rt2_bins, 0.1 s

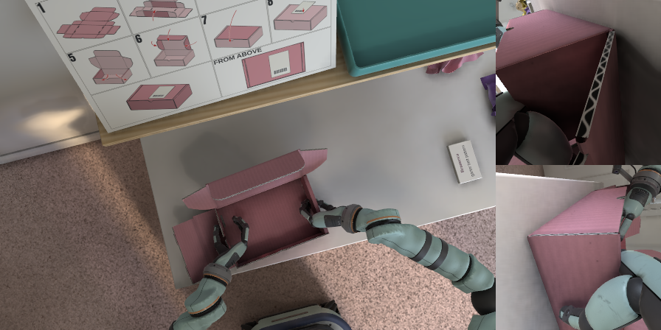R 621 -108 24, 58 10 -81, -10 99 5, 6, tips 14 31 103, 17 50 105, 4 51 105. L 621 110 36, 85 9 -51, -10 99 0, 35, tips 12 -15 104, 18 -63 105, 4 -63 105. Base. Camera 647 51 1184, 9 -2 -100, -25 -97 0

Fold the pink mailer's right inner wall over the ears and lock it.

0 128 128 126 128 128 128 255 128 128 128 128 127 128 128 127 127 128 128 128 128 128 128 142 128 128 128 128 128 128 128 128 128 128 128 128
